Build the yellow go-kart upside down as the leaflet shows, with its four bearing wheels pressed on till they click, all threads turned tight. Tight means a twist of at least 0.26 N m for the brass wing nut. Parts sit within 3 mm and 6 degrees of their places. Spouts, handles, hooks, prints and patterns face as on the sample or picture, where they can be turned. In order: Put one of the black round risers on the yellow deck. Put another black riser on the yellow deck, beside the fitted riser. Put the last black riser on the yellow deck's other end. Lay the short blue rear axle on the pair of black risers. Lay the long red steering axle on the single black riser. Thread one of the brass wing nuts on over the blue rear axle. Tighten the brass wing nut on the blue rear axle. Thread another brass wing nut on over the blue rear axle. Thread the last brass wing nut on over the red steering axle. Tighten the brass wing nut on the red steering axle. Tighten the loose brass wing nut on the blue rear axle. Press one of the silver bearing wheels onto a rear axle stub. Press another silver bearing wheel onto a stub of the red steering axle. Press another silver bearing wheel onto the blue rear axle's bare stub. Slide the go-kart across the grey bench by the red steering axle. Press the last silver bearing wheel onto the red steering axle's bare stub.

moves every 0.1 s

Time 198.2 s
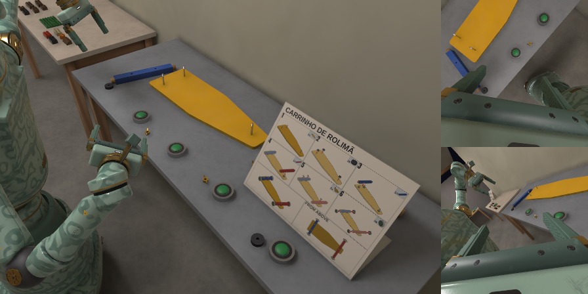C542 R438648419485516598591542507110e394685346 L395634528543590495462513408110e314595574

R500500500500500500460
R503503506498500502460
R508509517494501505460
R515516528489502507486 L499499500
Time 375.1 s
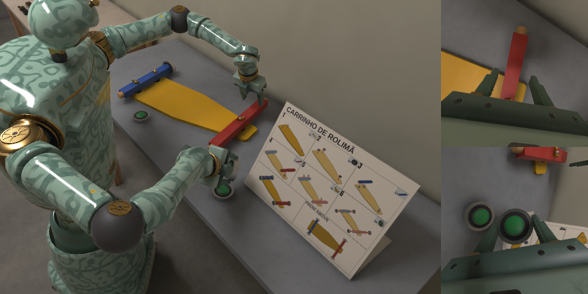C542 R510691433544568559521429567067e459630338 L533689521518595524581499442063e465623549

R471489545485459475500e517473528
R470489544486460474500e516470533
R470489543487461474500e514469535
R473490539489464476500e511471536
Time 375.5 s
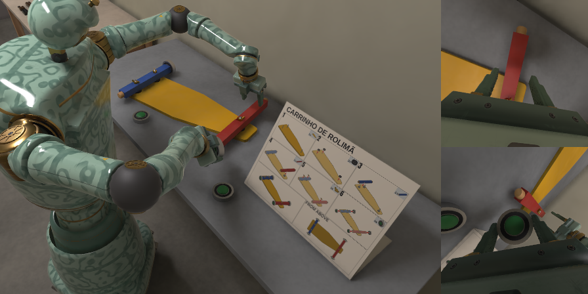C542 R497687453531567567452450572067e466618352 L533689521518595524581499441063e465623549

R479493530492472481500e507476530
R485494521495481487500
R492496511498490493500
hold
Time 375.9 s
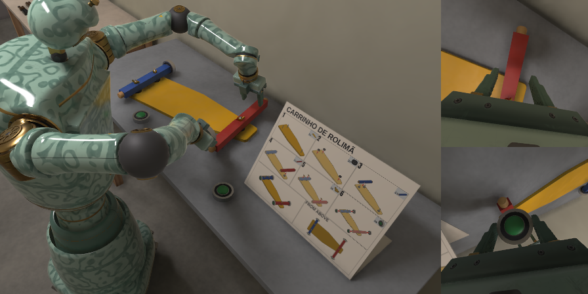C542 R491685463524568570423469556067e468611363 L533689521518595524581499441063e465623549

hold
hold
R499511500 L499512500
R500523501 L499525501
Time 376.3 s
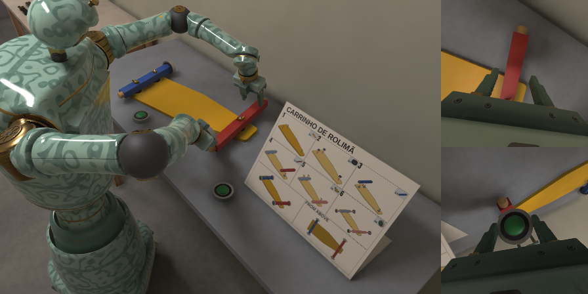C542 R491687463524567570423469556067e468613363 L533691521518595524581499441063e465624549

R501530501 L499534500
R501531501 L499535500
R499526501e503535498 L498530499501500500500
R500519501 L498524498
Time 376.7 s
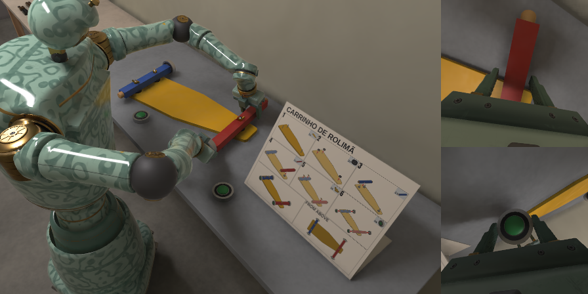C542 R491700463524567570423469556067e471627362 L533705521518595524581500442063e467632548

R500515501 L498518498
R500512502 L498513498
R500507501 L498507499
hold
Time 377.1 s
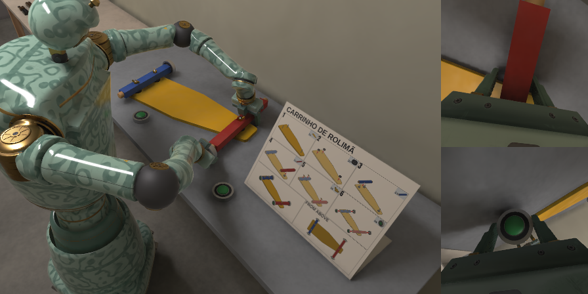C542 R492706464524567570423469556067e471633363 L532712520518595525581500442063e467635547

L500499500
hold
R499499500 L500499500500500500460
L499499500500500500460
L499499500500500500460
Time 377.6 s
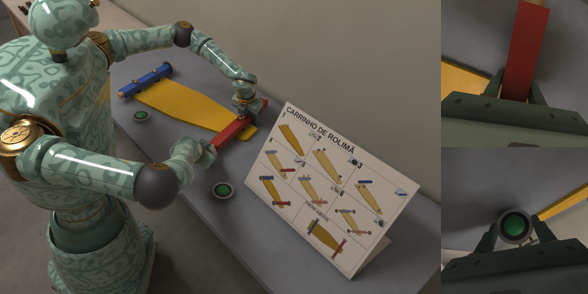C542 R492706464524568570423469556067e471633363 L532712520518595525581500442038e467635547

L499499500500500500463
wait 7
R500499501
R501499503
R502498504
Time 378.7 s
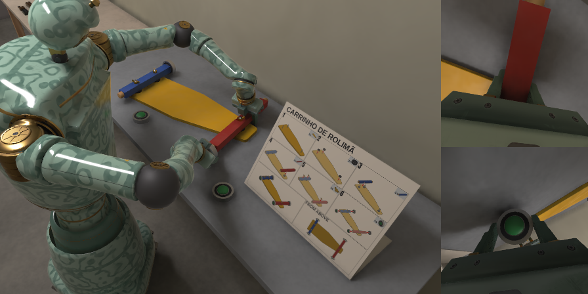C542 R492706465524568570423469556067e471633363 L532712520518595525581500442038e467635547

R503498504
R503499504
R503499505
R503498505
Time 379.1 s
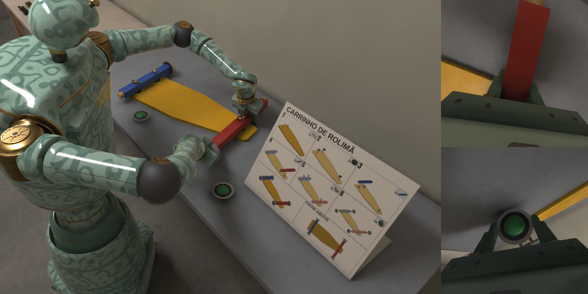C542 R494706467524568570423469556067e472633366 L532712520518595525581500442038e467635547

R502498504
R501499503
hold
hold
R501499502 L498498499
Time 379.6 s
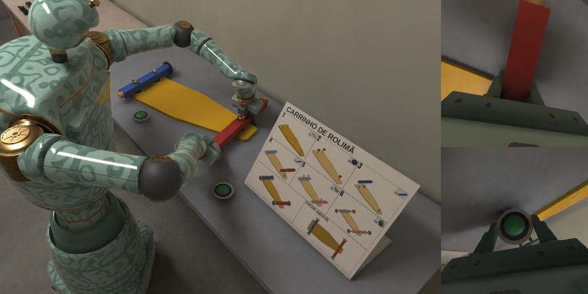C542 R494706468524568570423469556067e472632367 L532712520518595525581500442038e467635547

R503500504 L497498498
R503500506 L496498496
R504500506501501499500 L495498494500500500500
R505500508 L494497492
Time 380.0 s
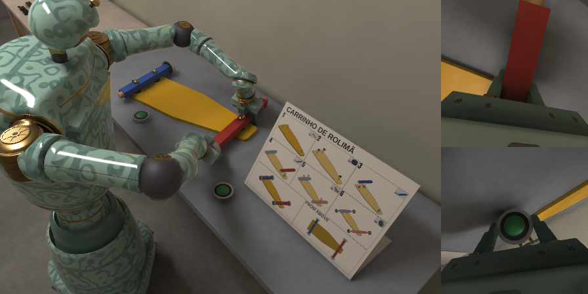C542 R495706468524567570423469556067e472632368 L532712521518595525581500442038e467635547

R506501509 L494497490
R507501510 L493497488
R507501511 L492497487500501499500
R507501511502501498500 L492497486
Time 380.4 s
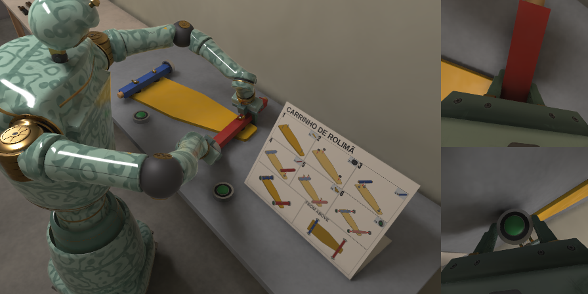C542 R495706469523568570424468556067e472632369 L532712521518595525582500442038e467635547

hold
hold
L493497488500500500500
hold
hold
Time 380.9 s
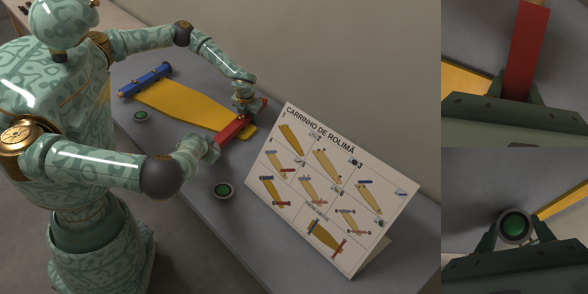C542 R495706469523567571423468555067e472633369 L532712521518595525582500442038e467635547

R506500507500501498500 L494498490
R504499504 L496499492
R503499502500501499500 L498498494499500500500
R501498499 L499499496
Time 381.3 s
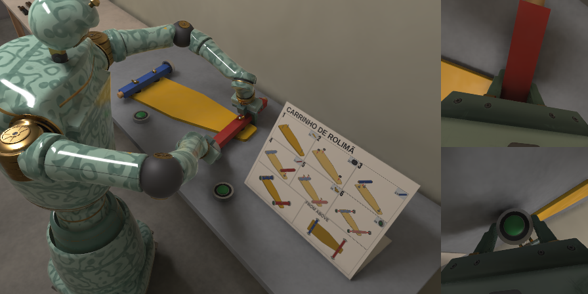C542 R495706469523567570423468556067e472632369 L532712521518595525581500442038e467635547

R500498498499501499500 L500499498
R499498497 L501499500
L501499501
hold
hold
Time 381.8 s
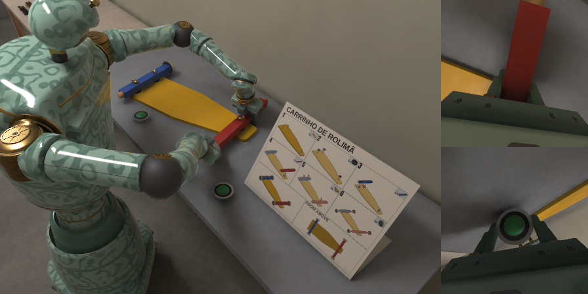C542 R495706469523568570423469556067e472632369 L532712520518595525581500442038e467636547

R499499498500500500529 L500499501
R500499499 L500499500
hold
hold
hold
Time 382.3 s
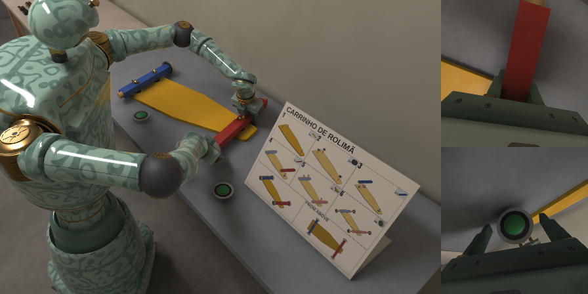C542 R495706468523568570423469556096e472632368 L532712520518595525581500442038e467636547

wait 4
L500499499
hold
hold
L500499499500500500525
hold
hold
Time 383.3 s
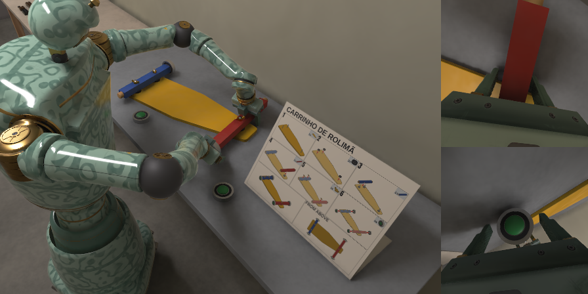C542 R495706468523568570423469556096e472632368 L532712520518595525581500442063e467636547

hold
hold
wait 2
R501488497 L500489501
R504477494500501500500 L500479501
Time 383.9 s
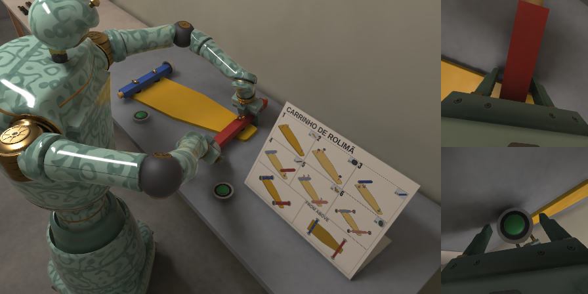C542 R495704468523568570423469556096e472630368 L532710520518595525581500442063e467635547

R504470492501503502500 L500473501
R504469490503507506500 L500472501
R504475485508517516500 L499469500
R504485479513528526500 L499467499
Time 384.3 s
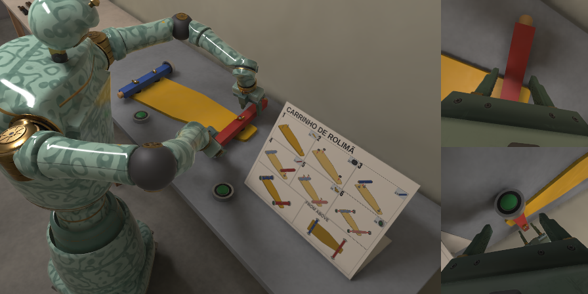C542 R497692463525566570436457563096e470621362 L532698520518595524581500442063e466628549

R504493475516533531500 L499472498
R504497474517535533500 L499480498
R504499474518534533500e482533466 L499489500
R504499474518533533500
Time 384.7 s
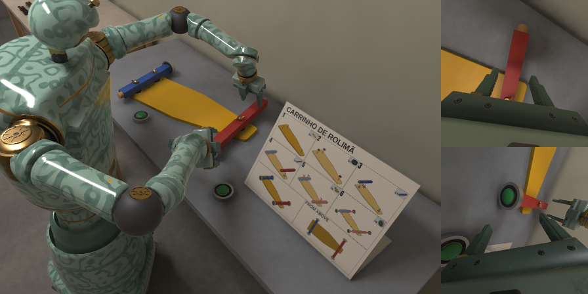C542 R499690452531562572500424565096e464635346 L532689520518595524581500442063e465624549

R504499475519533533500
R505499475520533534500
R505499474521532534500
R504499474521531533500
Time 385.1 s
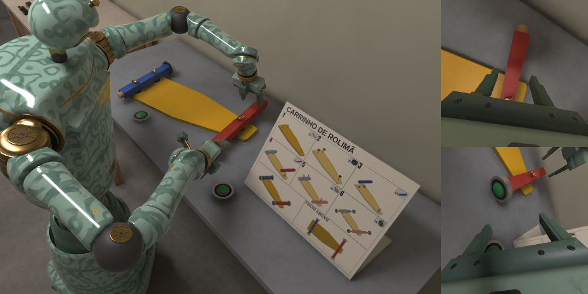C542 R501690441536558573564428526096e454648335 L532689520518595525581500442063e465623549

R504499475521530533500
R504499475522530533500
R504499476522529532500e477514485
R504499477521527530500e479510487
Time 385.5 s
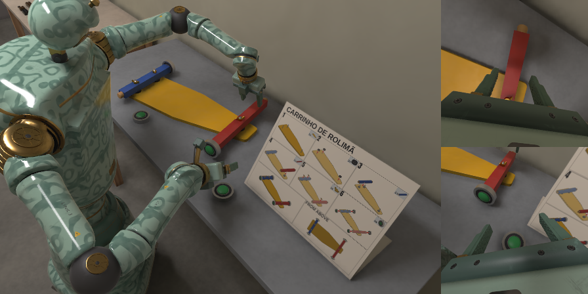C542 R503690430542554573590468471096e443656328 L532689520518595525581500442063e465624549

R503499482517521524500
R502499488512514516500
R501499494507507508500
hold
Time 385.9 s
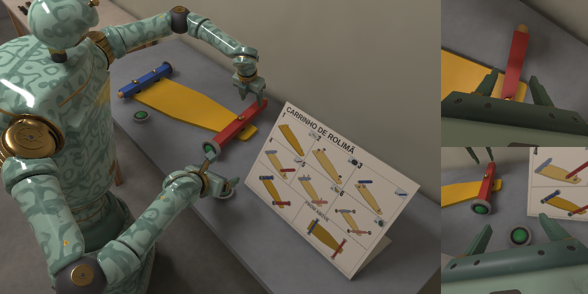C542 R504690424545551573585500448096e438658325 L532689520518595525581500442063e465623549

R499500500500500500500
hold
R500501501
R501511503
R502524505
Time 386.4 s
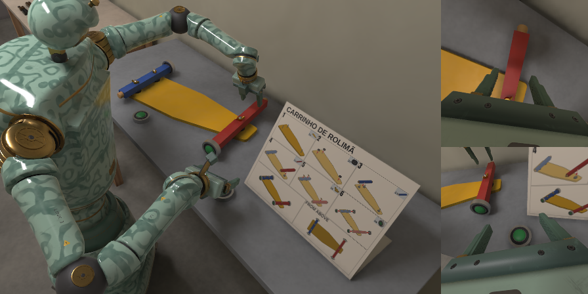C542 R504692425545551573585500448096e438660325 L532689520518595525581500442063e465623549

R504532507
R504534507
R502531505
R500525502
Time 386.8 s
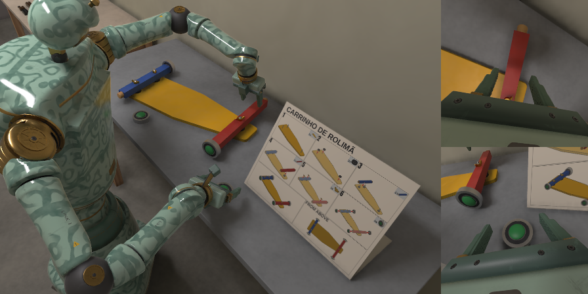C542 R506706427545551573585500448096e439667330 L532689520518595525581500442063e465623549

R499519500
R499514500
R500508500
hold
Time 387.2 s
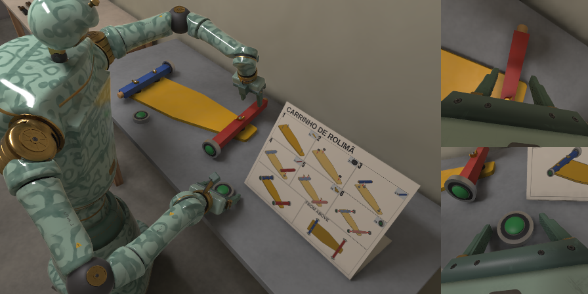C542 R506712427545551573585500448096e438670331 L532689520518595525581500442063e465623549

hold
R499499500
R499499500500500500460
R499499500500500500460
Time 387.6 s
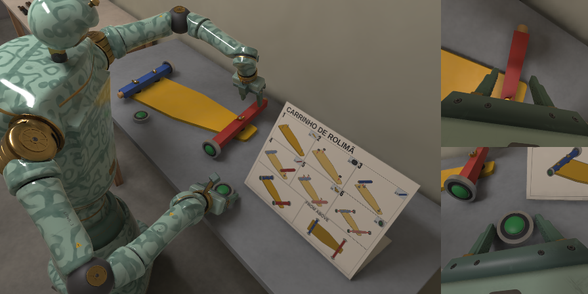C542 R506712427545551573585500448068e438670331 L532689520518595525581500442063e465623549

R500499500500500500460
R500499500500500500490
R500499500500500500490
R499499500500500500490
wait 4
R500487500e503492497 L504499501500509500500
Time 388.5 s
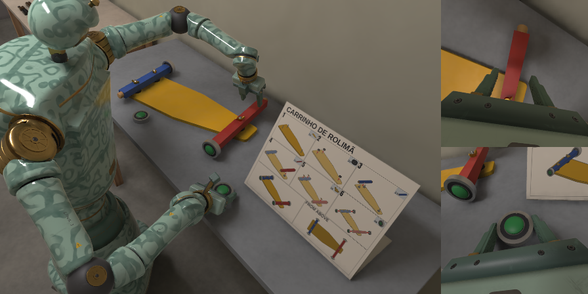C542 R506712427545551573585500448067e438670331 L532689520518595525581500442063e465623549

R499474501 L508499503499518500500
R498466504497498497500 L511499504499524500500
R494463509494494493500 L511499504500526500500
R488465521485487484500 L509499503500522500500
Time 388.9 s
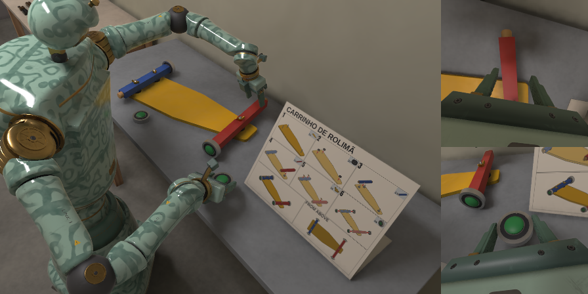C542 R505700429545552573587494451067e440664330 L537689521524595517558500419063e464624551

R482471534477479475500 L506500502500516500500
R478477542472473470500 L503500501500509499500
R476482544471470469500e542469532
R475485544471469470500e543462539
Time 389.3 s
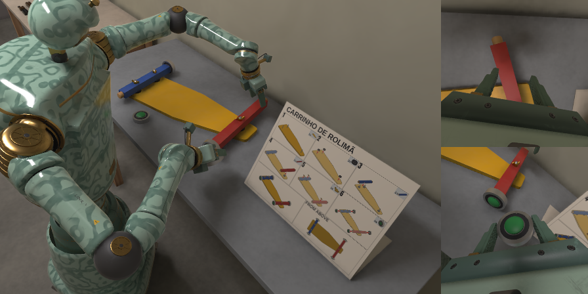C542 R497689446542562567584446497067e455654339 L538689522527595514545500411063e463625552

R475488544471468471500e540457546
R475490544471466472500
R475492543472465473500
R476494543473463474500
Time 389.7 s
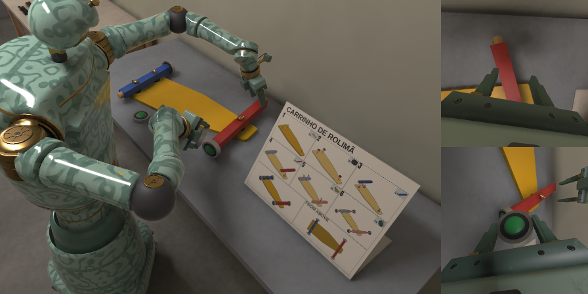C542 R486685465539571558541430558067e470634362 L538689522527595514545500411063e463625552

R476496543473462476500
R476498542474463478500
R476500539477464480500
R481500531482471484500
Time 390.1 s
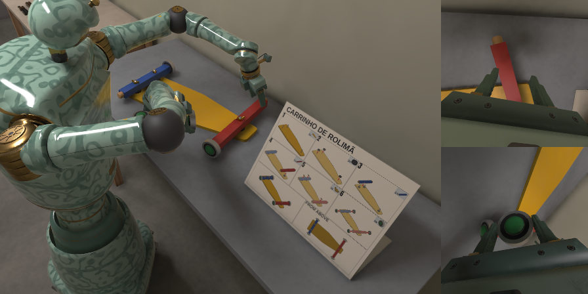C542 R477685483534580549478456587067e472615390 L538689522527595514545500411063e463625552

R487500521488479489500 L500499500
R493499510494489495500
hold
hold
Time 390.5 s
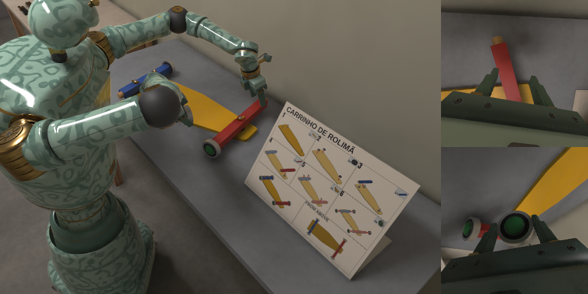C542 R473685489533582546458469585067e470610399 L539689522527595514545500411063e463625552

hold
B499500501
B495503507
R499499500 B487507519
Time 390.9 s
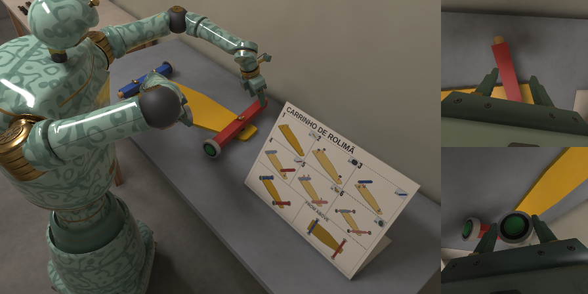C542 R473685490532582547457469585067e469610400 L538689523527595514546500411063e461625554

B477512533
B468515546
B461518555
B455521562
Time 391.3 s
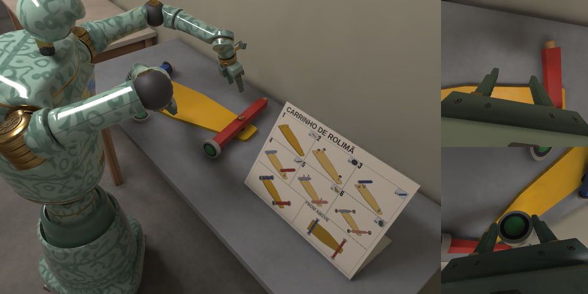C542 R453685509526582550447469579067e462611419 L513689550525595517557500418063e434625570

B452522566
B452522567
B454521565
B457520560
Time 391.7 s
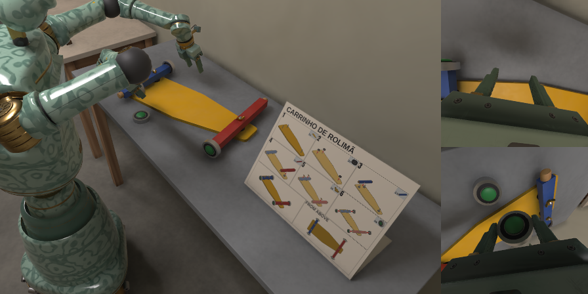C542 R418685532516582554432469567067e445611446 L469689585521595522572499431063e388625589

B463517552
B471514541
B480510529
B490505515
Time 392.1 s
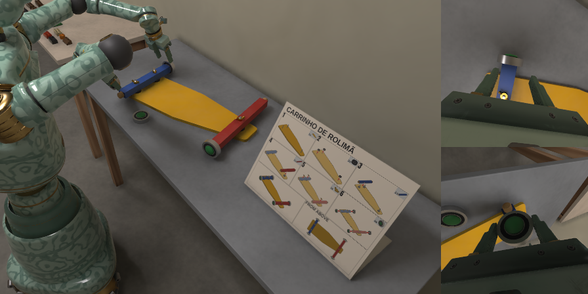C542 R394685544509582556424469557067e431611462 L437689602519595524580499441063e357625596

hold
hold
hold
hold
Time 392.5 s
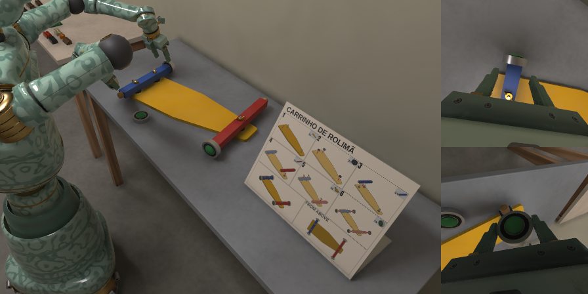C542 R393685544508582556424469557067e431611462 L436689603518595524581500441063e355625596

hold
hold
R500501499 L500501499
R500510500 L500512499
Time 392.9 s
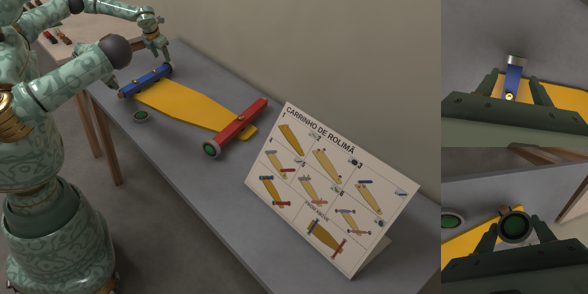C542 R393685544508582556424469557067e431611462 L436689603518595524581500441063e355625596

R501521500 L500524499
R502529500 L501533500
R502532500 L501535499
R501527500 L499530498
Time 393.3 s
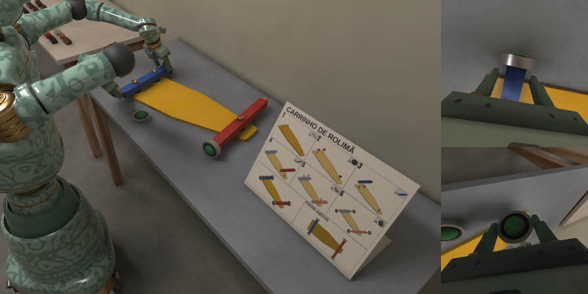C542 R394697544508582556424469557067e431619465 L437702603518595524581500441063e357632595

R501519501 L498523498
R501515501500499500500 L498518498
R501513500 L499514498
R500507500 L499507498
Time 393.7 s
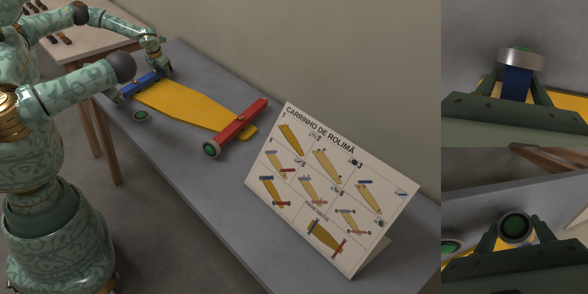C542 R394705545508582556423469556067e431625466 L436710602518595524581500441063e358636595

hold
hold
hold
L499499499500500500460
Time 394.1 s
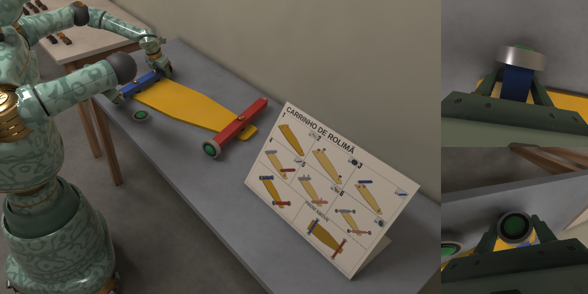C542 R394706545508582556423469556067e431625466 L436712602518595525581500441063e358637595

L499499499500500500460
L499499500500500500460
L500499500500500500490
L500499500500500500490
L500499500500500500490
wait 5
R501499500
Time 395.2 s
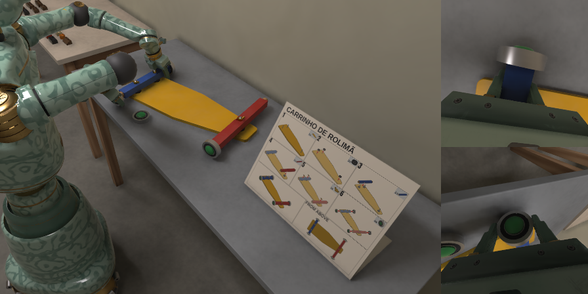C542 R394706545508582556423469556067e431625466 L436712602518595525581500441038e358637595

R502498502
R503498503
R503499504
R503499504
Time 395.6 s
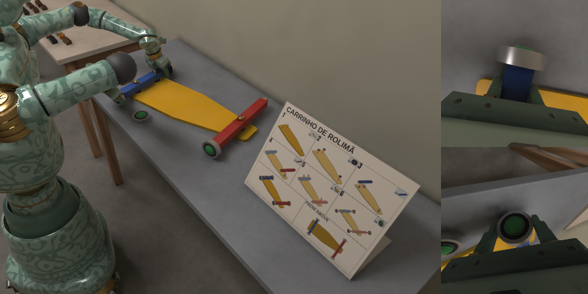C542 R396706547508582556423469556067e431625466 L436712602518595525581500441038e358637595

R503499504
R503499504
R503499504
R502499503
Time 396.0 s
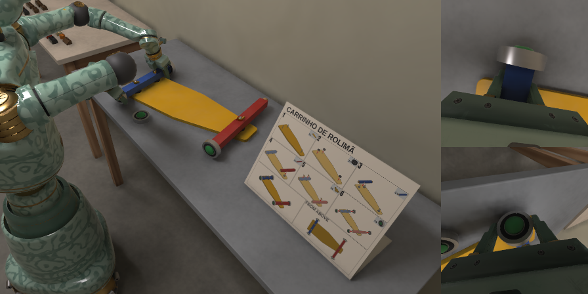C542 R397706548508582556423469556067e431625467 L436712602518595525581500441038e358637595

hold
hold
R501499501 L498499498
R503499503501500499500 L497498497
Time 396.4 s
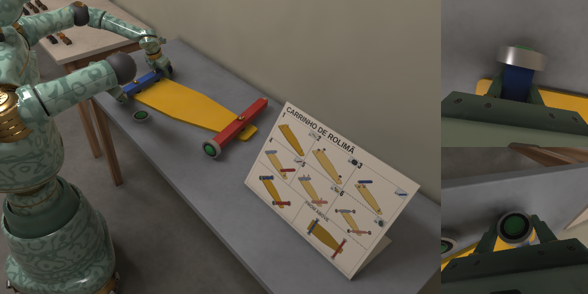C542 R397706549508582556423469556067e430626467 L436712602518595525581500441038e358637595

R504499504 L497498496
R505500506501501499500 L496498495
R506500507 L495498493
R507500508 L495497492
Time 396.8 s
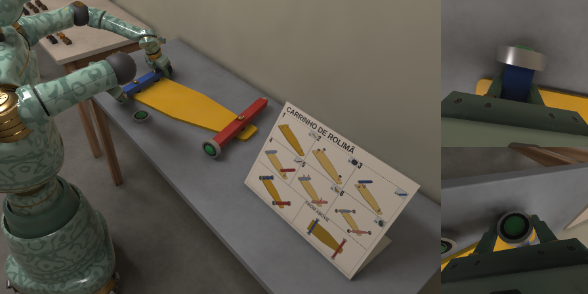C542 R397706549507583556423469556067e430626467 L436712602518595525581500441038e357637595

R509500510502501498500 L494497490
R510501511 L494497489500500500500
hold
hold
hold
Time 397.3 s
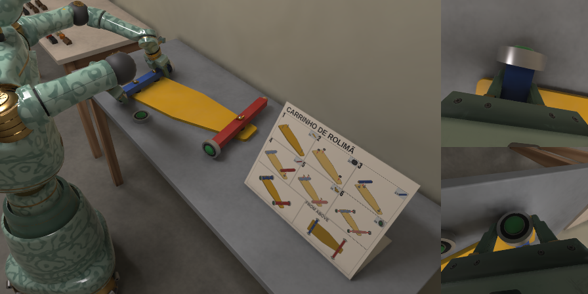C542 R397706549507583556423469556067e430626467 L436711602519595526581500441038e357636595

R508499507 L495500491
R506499505502501498500 L497500493
R505499503501501499500 L499500495
R503498500 L500499497
